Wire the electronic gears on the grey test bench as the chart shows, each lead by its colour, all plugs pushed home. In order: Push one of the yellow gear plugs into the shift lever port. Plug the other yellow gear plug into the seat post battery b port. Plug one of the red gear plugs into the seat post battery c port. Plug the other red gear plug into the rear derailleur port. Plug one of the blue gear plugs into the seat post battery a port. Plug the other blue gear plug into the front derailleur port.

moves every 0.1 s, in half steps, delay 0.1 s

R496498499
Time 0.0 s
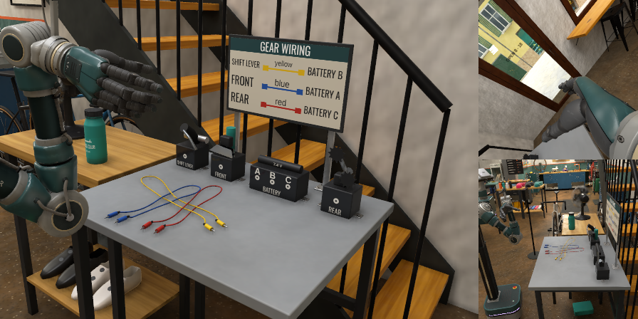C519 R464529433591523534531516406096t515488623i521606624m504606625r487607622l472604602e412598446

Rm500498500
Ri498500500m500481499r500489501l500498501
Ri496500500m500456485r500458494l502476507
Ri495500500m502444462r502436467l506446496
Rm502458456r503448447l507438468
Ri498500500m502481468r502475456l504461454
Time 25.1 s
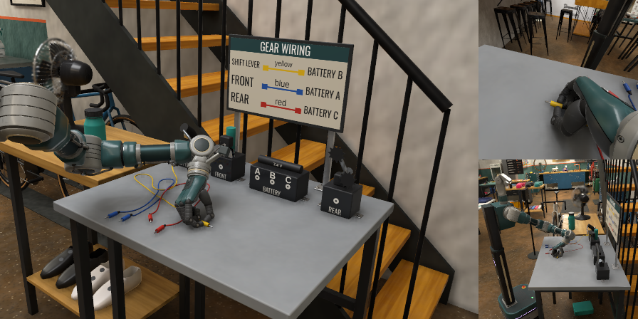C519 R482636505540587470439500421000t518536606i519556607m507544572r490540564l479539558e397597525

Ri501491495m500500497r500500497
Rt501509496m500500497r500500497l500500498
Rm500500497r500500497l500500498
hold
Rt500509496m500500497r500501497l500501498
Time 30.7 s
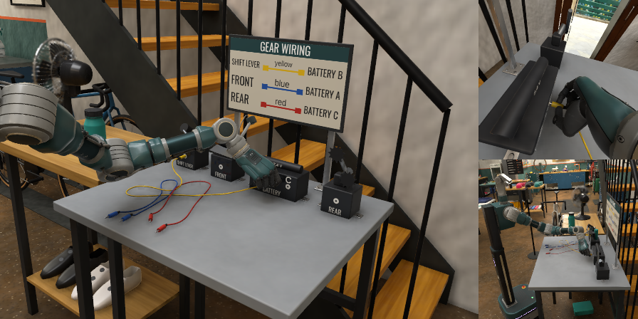C519 R527626554529590532575499433000t515537606i519556609m506545563r490543556l478542551e418599522

R507498511
R507498511500504500500
R509498513
R505498510502504501500
R507498512
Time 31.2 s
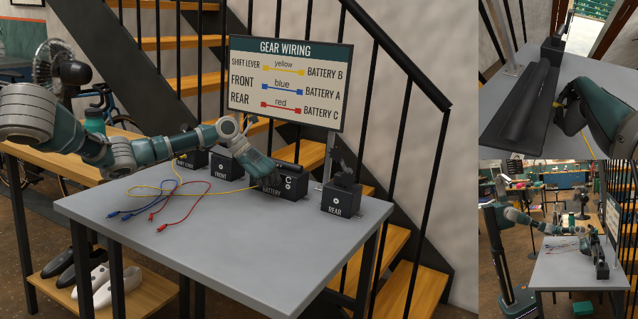C519 R528626555530590531573499431000t513537605i518556609m506545563r490543556l478542551e420597522

hold
hold
R505498506500498500500t507521486i505478483
R502498501500494500500t507517490i504481487m500501499r500501499
R499498496501494498500t507515492i504484489
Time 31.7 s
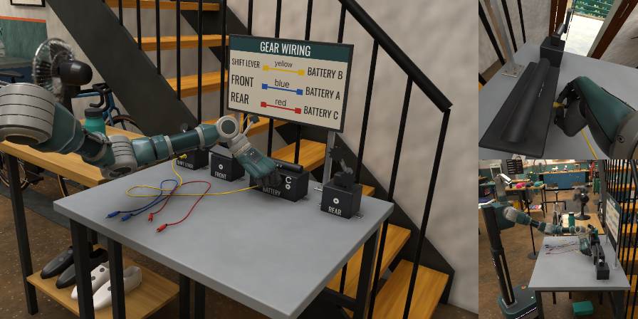C519 R528626555529590531573500431000t513537605i518556609m506545563r490543556l478542551e420598522

R498498493501494498500t506513493i503485490
R496498493t506512493i503487491
R494498492499496502500t505511494i503488492
Rt504511494i502489493
R497498495500500500500t503510495
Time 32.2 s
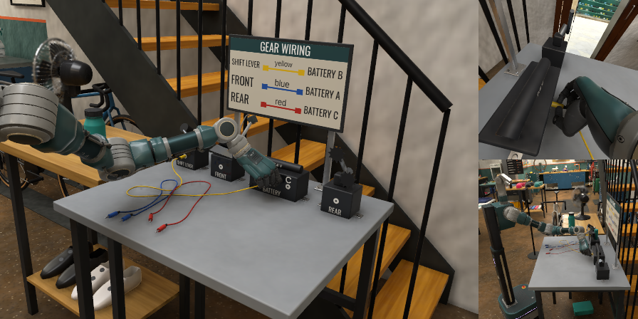C519 R528626555528590533576500435000t515537606i518556608m506546562r490543555l478542551e418599522

Ri502490494
R497498495
Rt501506497i501494496
R496498493t500502499i500498499
Rt500499500i500501500
R495498490t500499500
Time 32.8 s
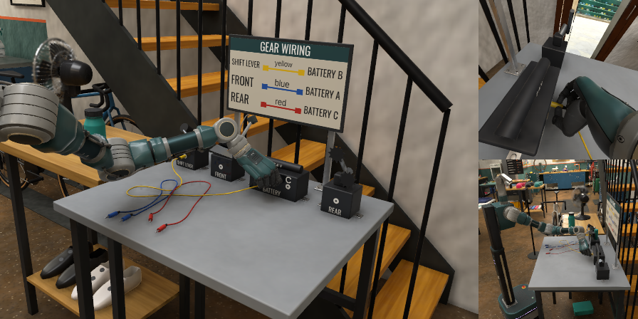C519 R528626554528590533576500435000t516536606i518556609m506546562r490543555l478542551e418599522

R493498488t500498500i500502500
R490494484t500498500i500503500
R485488481t500496500i500504500
R477474472503498497500m500500501r500500501
R466460460506496494500t501499500i500503500m500499505r500499502l500499501
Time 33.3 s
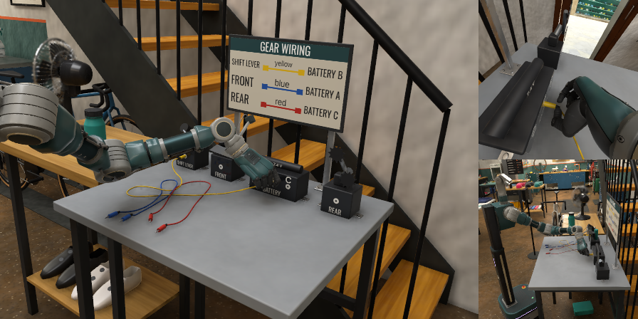C519 R525623550529590533576500435007t516531606i518561609m506546562r490543556l478542551e414601522

R447446440511494491500i499502499m500498507r500498506l501498505
R433442425514492488500m500498507r500499504l501499504
R432450423517492486500m500499507r500498506l501498504
R441462432516492488500t501500500m500500502r500499505l501498503e455544463
R459476448514492490500m500500502e481552452
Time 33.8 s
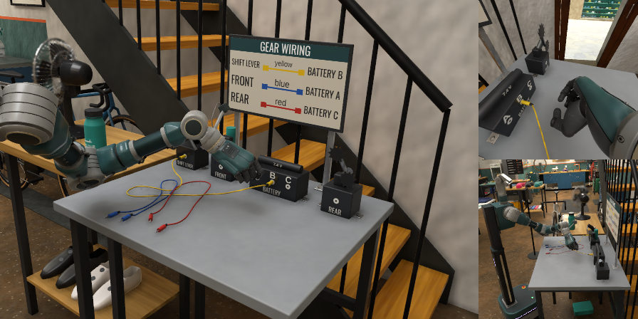C519 R509610533535581547580500440006t517532606i518563608m506543572r490540563l479539556e397608517

R475484465511494493500i500499500m500500502l500500502e497546455
R488492484r500500502e504526474
hold
Rl500501501
hold
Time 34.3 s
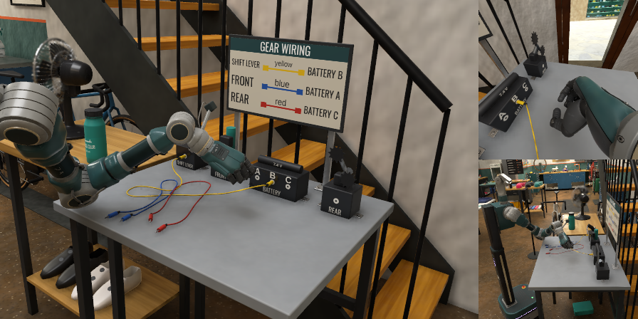C519 R506608529537578552582500442006t518531606i518562608m506543574r490540566l478539559e396614511

R497498497
B501499494
B502497483
B504494469
B505492457
B507490447
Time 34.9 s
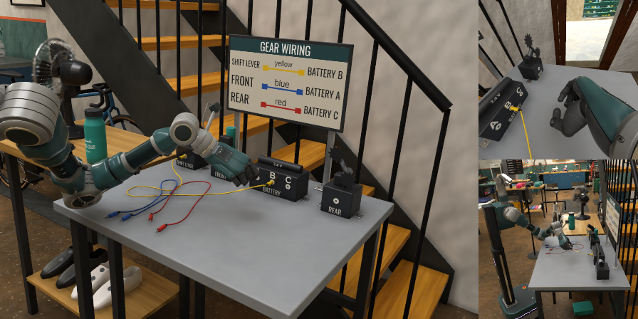C519 R513608521540578549578500437006t518531606i518562608m506543574r490540566l478539559e404614510

B508489439
B508487432
B508486427
B509485423
B510485422
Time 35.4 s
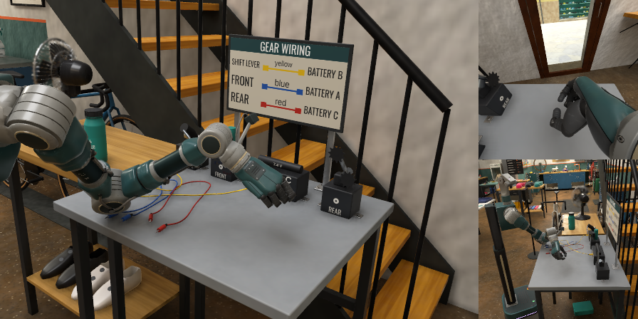C519 R536608485550578538560500420006t518531606i518562608m506543574r490540566l478539559e429614500

B509486423
B509487427
B508487432
B507488439
B506490448
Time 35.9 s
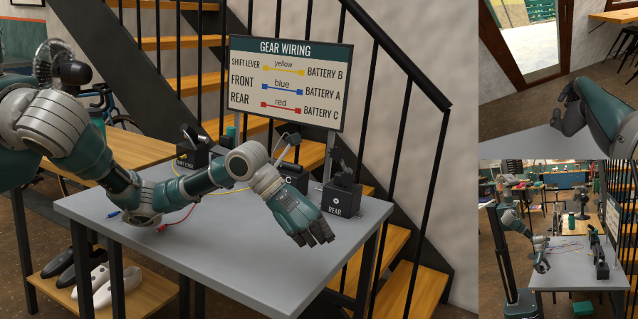C519 R550608440559578523536500407006t518531606i518562608m506543574r490540566l478539559e451614484

B505493458
B504495470
B503497482
hold
hold
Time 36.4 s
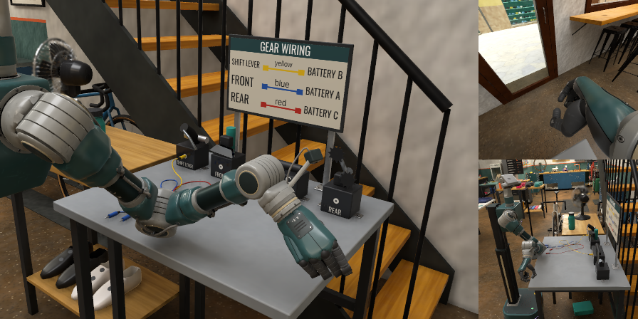C519 R553608419561578516525500403006t518531606i518562608m506543574r490540566l478539559e458614477

hold
hold
hold
hold
hold
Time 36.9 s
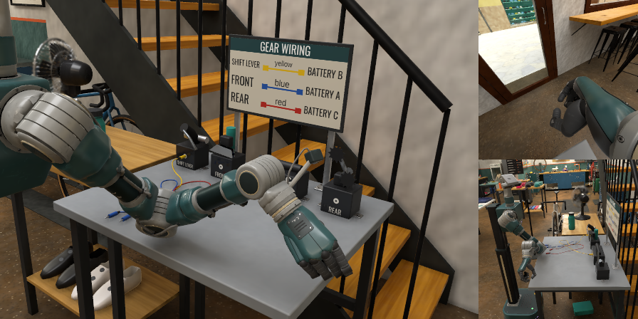C519 R553608420561578516525500403006t518531606i518562608m506543574r490540566l478539559e458614477

R498498501500502500500
R498500501502504499500
R497500503504504499500e501502498
R497500503504506499500e501502496
R498500501504508499500
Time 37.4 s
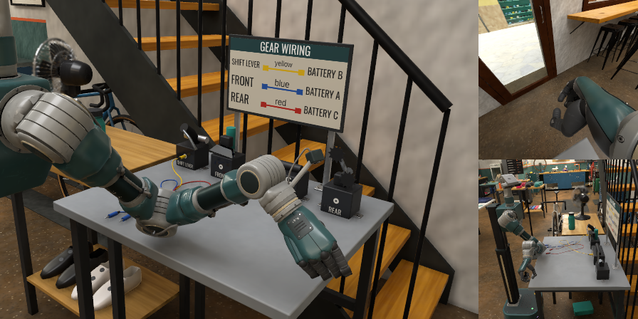C519 R553608420562577515521502402006t518531606i518562608m506543574r490540566l478539559e457614477

R497502503504508499500e501500498
R497504503504510499500
R497504503507512498500e501502498
R496502505507514498500e501502496
R497502503507516498500e501502496
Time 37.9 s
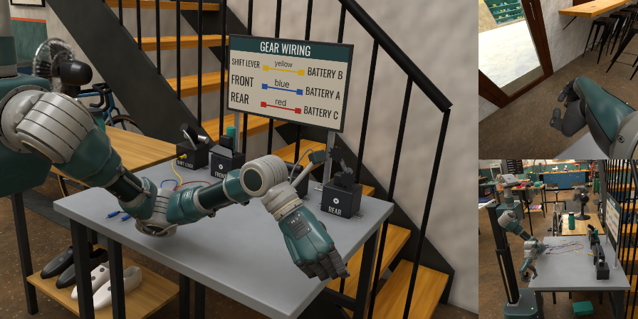C519 R553609421564576513511507401006t518531606i518562608m506543574r490540566l478539559e457615478

R497502503507518498500e501500498
R496502505507520496500e501502498
R496500505508522494500
R494500505508522494500e500500500
R494500506506524494500e499504496
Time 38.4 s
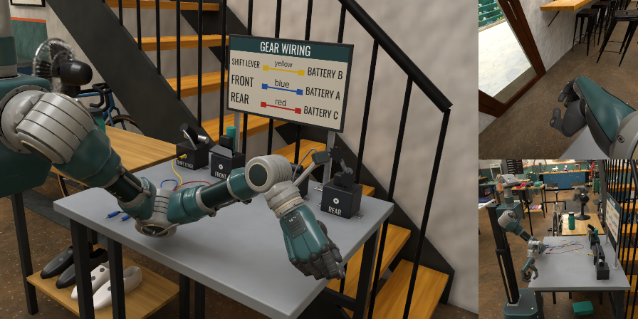C519 R553610422569572506493514401006t518531606i518562608m506543574r490540566l478539559e456615478

R493500504504526493500e499504496
R493498504505528491500e500500500
R493496504505530489500e500500500
R490494505504530487500e499500498
R488492505502532486500e498502499
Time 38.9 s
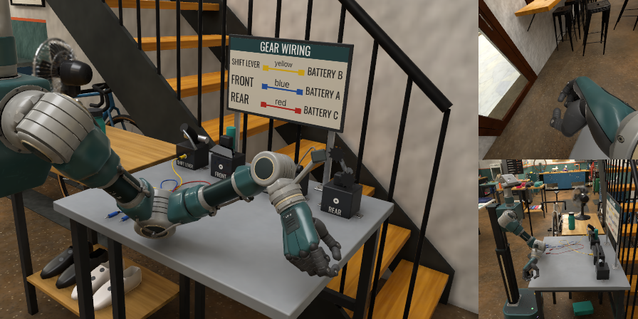C519 R551609423575566490469520407006t518531606i518562608m506543574r490540566l478539559e455615478

R488490505501534484500e498502499
R486488504500534481500e498502499
R486486506498534479500e498502499
R483484507497536474500e498502499
R483478509494536471500e498502499
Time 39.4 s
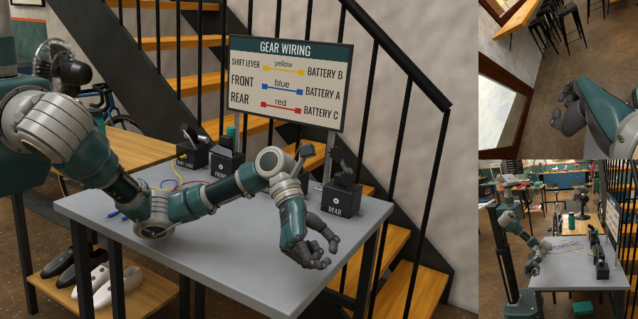C519 R548605424578551464446528421006t518531606i518562608m506543574r490540566l478539559e454616478

R480476511493536469500e498500499
R478472512492536466500
R474470515489536461500
R474466517486534458500
R473464521485532454500
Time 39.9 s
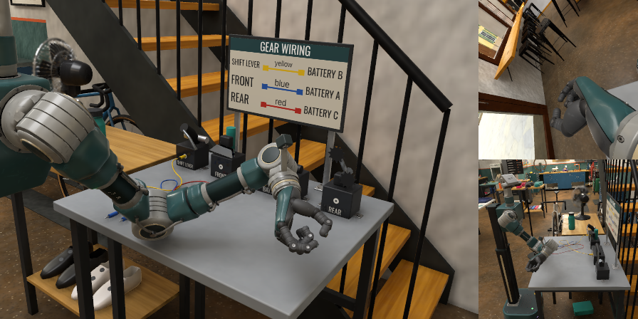C519 R543597426574520436434542438006t518531606i518562608m506543574r490540566l478539559e452616478

R469460526484530449500
R466458529481528446500e496502501
R464458535478526443500e497500503
R463456539477522439500e498500501
R459458544476520434500e496502499
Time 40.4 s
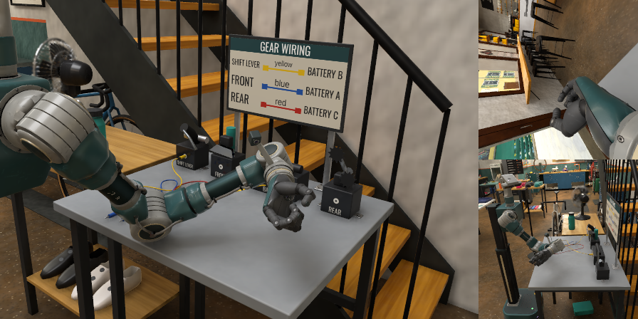C519 R533584435554474420447563444006t518531606i518562608m506543574r490540566l478539559e451617478

R458458550475516432500e496502499
R456460556472510429500e496502501
R453462559470506426500e496502501
R450466562469502424500e496502501
R449470566468496421500e496502499
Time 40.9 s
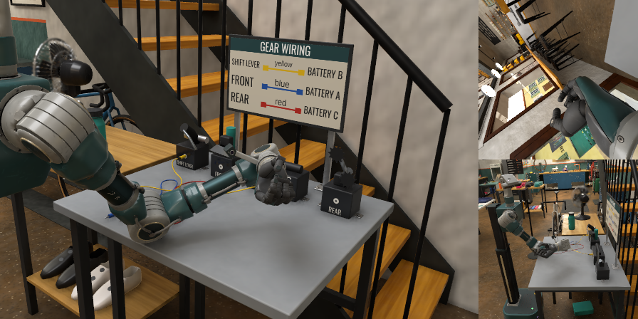C519 R520572450514431429488570429006t518531606i518562608m506543574r490540566l478539559e449618479

R448476568468492419500e496502499
R445480569466486419500e496502499
R444484573462482417500e496502499
R442490574461476415500e496502501
R441492578459470414500e494502500
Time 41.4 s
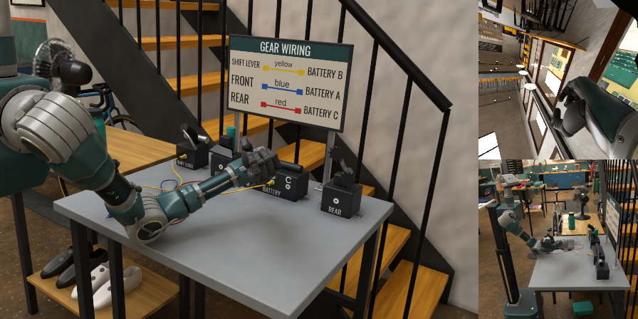C519 R504567471462421452542532415006t518531606i518562608m506543574r490540566l478539559e446619479

R435494583453464415500e492502500
R423496594445458412500e490502499
R411496607436456414500e489504501
R403494613433466425500e494504500
R398494613436486441500e499502498
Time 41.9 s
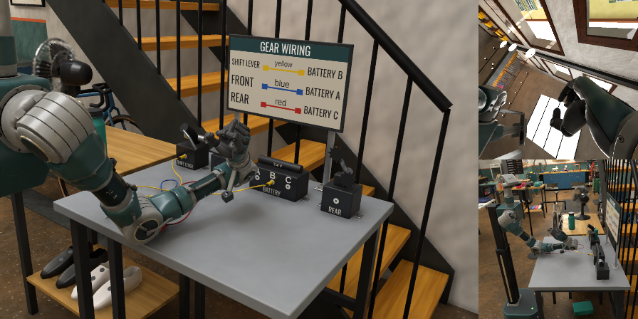C519 R481567498424445465563448443006t518531606i518562608m506543574r490540566l478539559e443620479

R397496613443508453500
R395506610454532459500
R399522605471550460500e528502483
R411536594487558460500e537502480
R425546582502558459500e542498479
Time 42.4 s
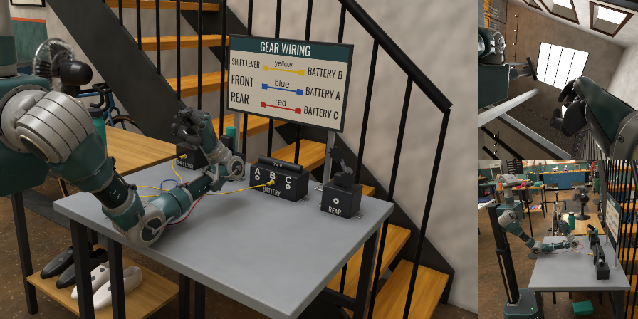C519 R454572528404473506522413456006t518531606i518562608m506543574r490540566l478539559e447620476

R435552570512554454500e546494480
R437556562520546448500e549488484
R436558558526534441500e555480490
R435550549525518439500e559470499
R436530537518500443500e557460511
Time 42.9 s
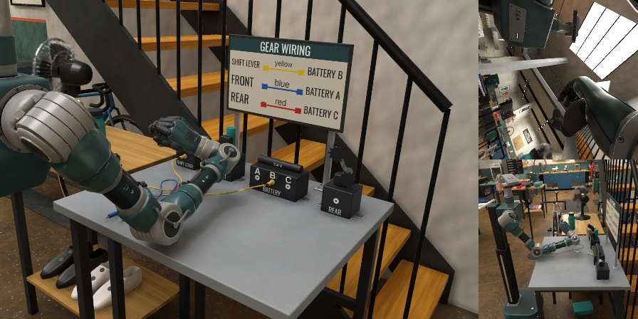C519 R437589546408515537465426443006t518531606i518562608m506543574r490540566l478539559e459616473

R437508521504488451500e552452520
R438494510494482456500e549446525
R441490501487480460500e544440528
R445492494482480463500e539438529
R451496489479482464500e535440528
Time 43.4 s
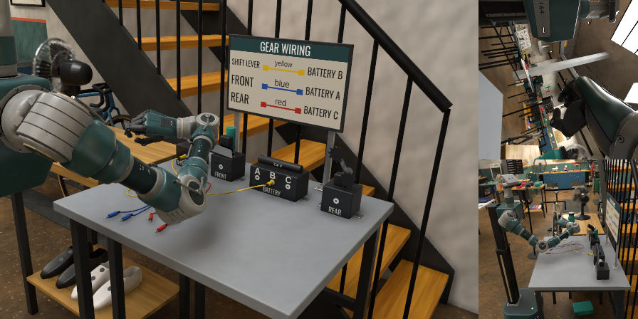C519 R422592548417552520448439440006t518531606i518562608m506543574r490540566l478539559e471602479

R460504488479484464500e532440524
R467510486478488464500e529440521
R476516482478492464500e526442516
R483520480478494464500e525444514
R490522478479494466500e523444513
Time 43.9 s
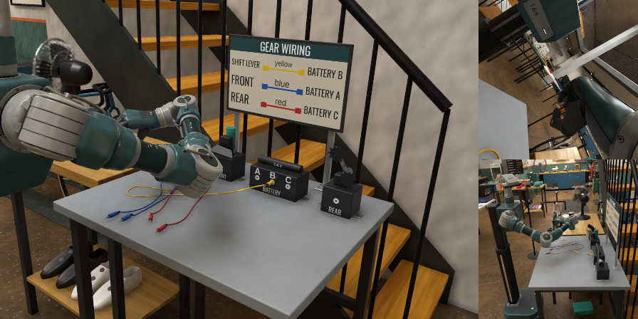C519 R416596543438579498435447446006t518531606i518562608m506543574r490540566l478539559e479587484

R498524480479498466500e520446510
R504526480479500466500e519444508
R509526478479502466500e517448505
R515524479480504469500e516452503
R519524479482506471500e514454502
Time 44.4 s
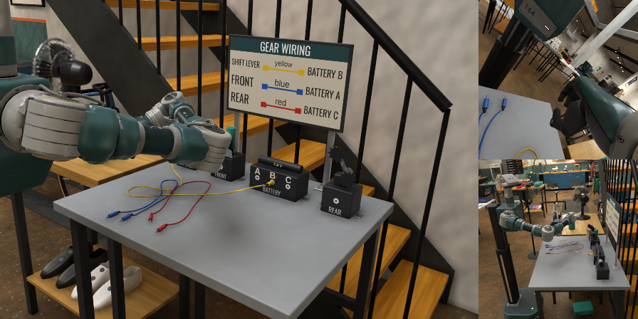C519 R419604536464591481420459456006t518531606i518562608m506543574r490540566l478539559e484573486

R521524479482506471500e513454500
R525522480483506472500e510456501
R527520481485508474500e511460497
R527518481485508474500e510460495
R529516482486508477500e507464496
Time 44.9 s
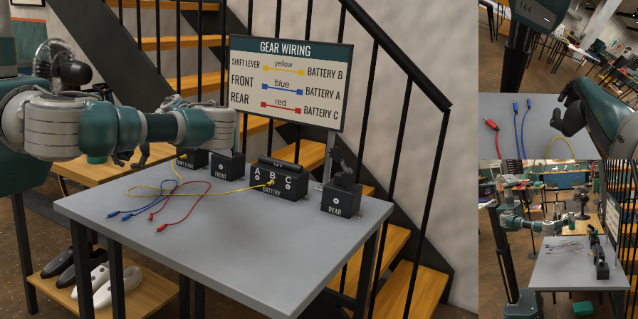C519 R426610531484594469410473466006t518531606i518562608m506543574r490540566l478539559e487563485

R528512483487508479500e505468497
R528512483487508479500e506470494
R526512483489508480500e506468494
R526510485491508483500e506472494
R523506486492508485500e506478495
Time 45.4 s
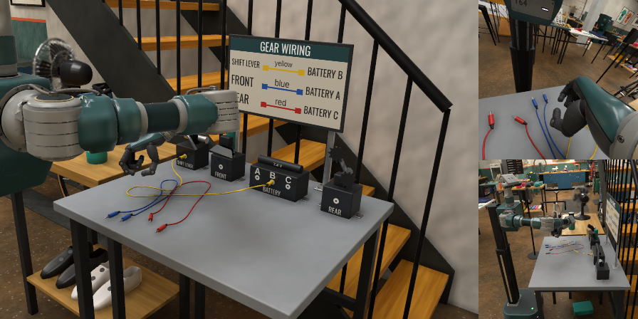C519 R436613526499591458403489477006t518531606i518562608m506543574r490540566l478539559e489553484

R521506487491508487500
R518504489493508488500
R517504491493506488500e501480496
R515502492495504490500e498476501
R511502493496504493500
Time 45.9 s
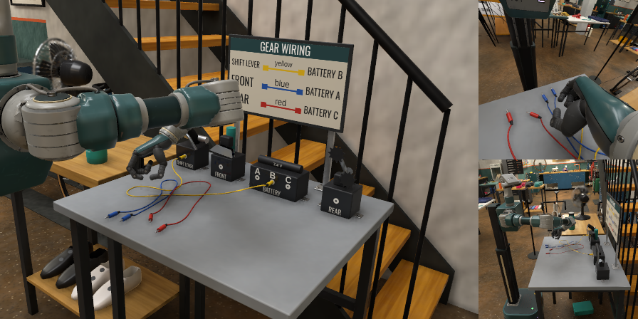C519 R442615523506588453401498483006t518531606i518562608m506543574r490540566l478539559e490548483

R506502494497504495500
R506500495
R503500497499502498500
hold
hold
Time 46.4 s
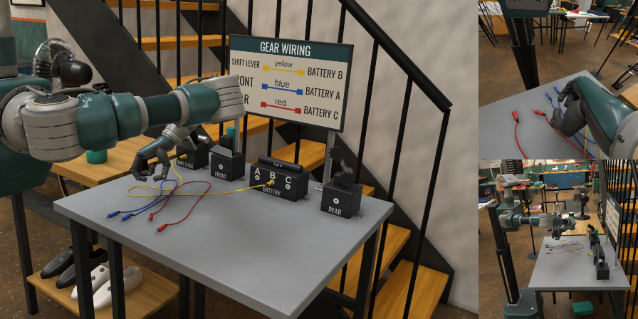C519 R444615522507587451401501486006t518531606i518562608m506543574r490540566l478539559e491547482

R499514483
R504532468
R506546460500502500500
R506552460
R505558462500502500500
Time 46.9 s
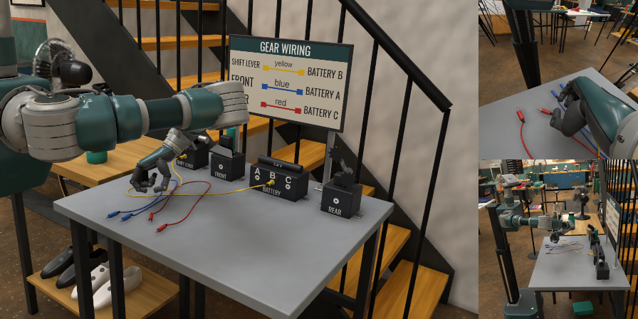C519 R446624514507587451401501487006t518531606i518562608m506543574r490540566l478539559e494551477

R504560466
R503546478
R500528494
R498512499
hold
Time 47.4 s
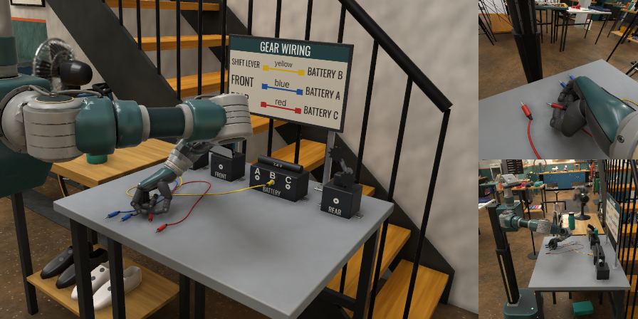C519 R447634510507587450401501487006t518531606i518562608m506543574r490540566l478539559e495556475

hold
R496500499
R496502501501502498500e499498502
R496504501e497496503
R498504501
R498506499
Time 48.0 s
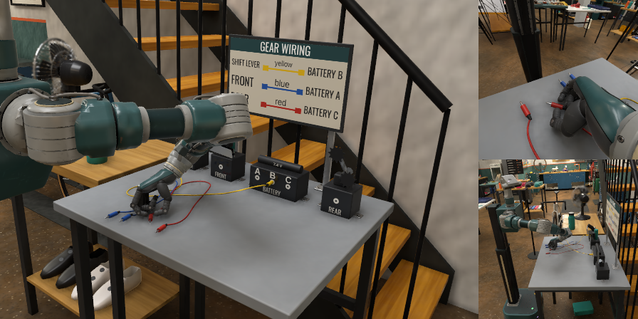C519 R447635510507587451401501488006t518531606i518562608m506543574r490540566l478539559e495555475

R497508497
R498504499
R498504499
R496506499
R496506499
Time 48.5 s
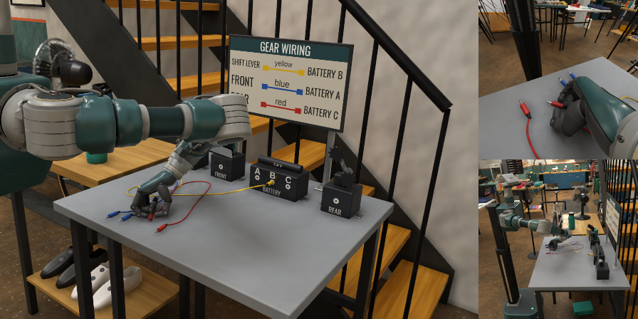C519 R447637510507587451401501488006t518531606i518562608m506543574r490540566l478539559e495557476

R498498499
R498498499r499500500l501500501
hold
hold
hold
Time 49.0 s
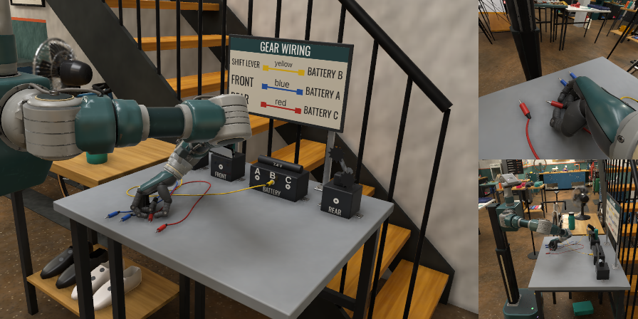C519 R447637510507587451401501488006t518532606i518562608m506543574r490540566l479539560e495557475

hold
Rt500502500i500498500
R498500499500500500500t500505500i501495500
hold
Ri501495500
Rt500499500i500499500
Rt500501498i500497498r500500499l500500499
Rt501505496i501493496m500500497r500500497l500500497
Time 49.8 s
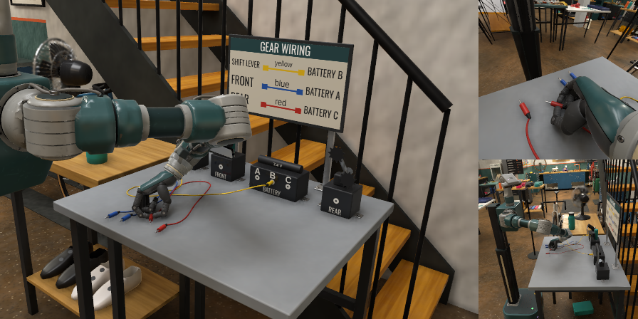C519 R447637510507587451401501488000t518535607i519558608m506543574r490540566l479539560e495557475

Rt501509495i502490495
Rm500500497r500500497l501500497
Rt500508497i501492496m500500497r500500497l501501497
Rt500505498i500494497m500500497
Rt500504499i500496498m500500497r500500497l500500498
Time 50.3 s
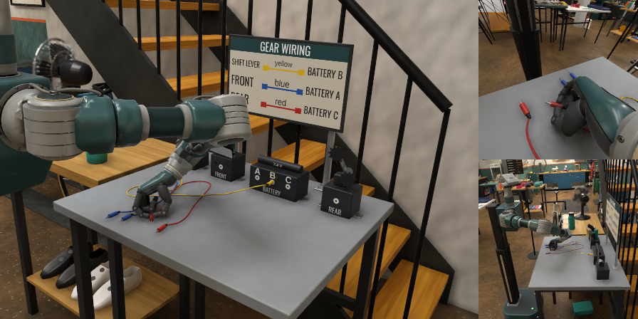C519 R447637510507587451401501488000t518535606i519556608m506543570r490540562l479540555e495557475

Rm500500497r500501497l500500498
Rm500500497l500500498
Rm500500497r500501497l500501498
hold
Rm500501498r500501498l500501499
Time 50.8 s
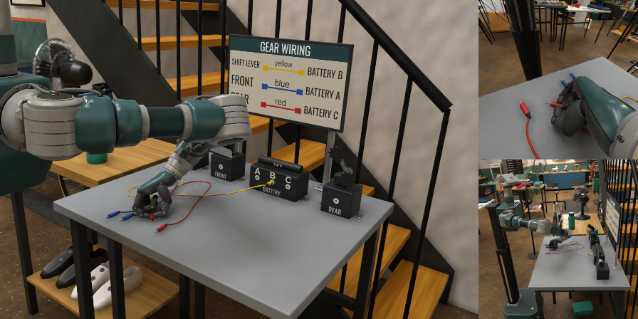C519 R447637510507587451401501488000t518535606i519556608m507543564r490541557l478541552e495557475

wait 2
R500488500
R504472499498498499500
R516456503490486497500
R530448505482472497500
R548450508481456494500t501505498i501495498r500501499
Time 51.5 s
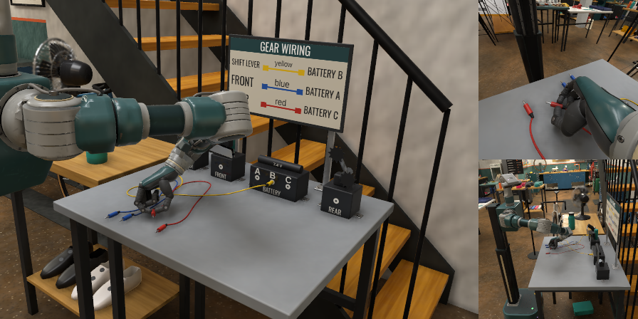C519 R450630510511584448402502481000t517535606i519556608m507544563r490542557l478541552e493553478

R562460509483442493500t501506497i501494497m500501500
R572468511487436494500
R576476511491436495500t501507496i502492495m500501499l500501499
R578484511497436497500t501508496
R578490511499434498500t501509495i502491494
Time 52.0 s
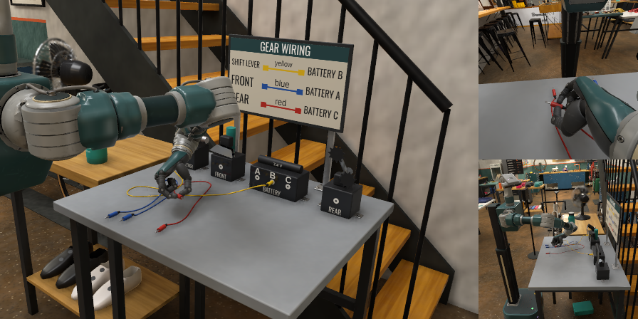C519 R470620513542577453425501434000t518536606i519556608m507545563r490543556l478542551e486548487

R580494512501434498500
R579496514500434500500
R579498514500434500500e501472496
R581502516501434498500e505470489
R580504518501434498500
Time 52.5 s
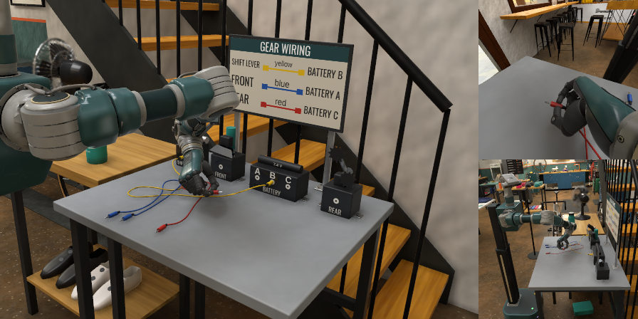C519 R492619518562577485475501403000t518536606i519556608m507545563r490543556l478542551e487541486

R580506518500434500500
R580508518500434500500
R580508520500436500500
R578510524499436502500e535500446
R577512528498434506500e547524429
